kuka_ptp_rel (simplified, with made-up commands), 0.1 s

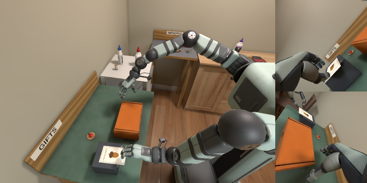R joints 115 26 39 68 16 -26 -65, 663 -178 144, 2 3 -100, 77 64 3, 79, tips 13 -7 104, 17 84 106, 3 86 105, -11 86 102. L joints 115 6 5 102 -17 68 -24, 641 169 107, 71 -5 -70, -70 4 -71, 24, tips 12 -21 104, 18 -57 105, 3 -58 105, -10 -58 102. Torso joints 728. Base. Camera 592 435 714, 2 -75 -67, -100 -3 1

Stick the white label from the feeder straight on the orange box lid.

R: GRIP(79.0)
L: PTP_REL {A1 -0.80, A2 -0.21, A3 -0.12, A4 -0.58, A5 -0.16, A6 0.24, A7 0.08}
L: GRIP(23.7)
